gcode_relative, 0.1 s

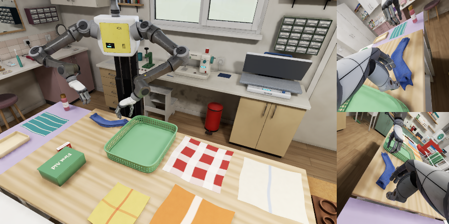R 510 -141 981, 3 3 -100, 51 86 5, 37, tips 14 24 134, 25 77 135, 7 77 135, -11 78 131. L 585 153 932, 3 -9 -100, -27 96 -9, 44, tips 14 -21 134, 25 -81 135, 7 -81 135, -11 -82 132. Base. Camera 1617 495 1658, -83 -5 -55, -7 100 2

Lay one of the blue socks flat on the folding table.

T1 G91 G1 X-9.4 Y-20.3 Z6.7 A-0.1 B0.0 C1.8 S37.4
T2 G91 G1 X2.2 Y3.1 Z2.3 A-0.4 B0.3 C0.0 S45.4
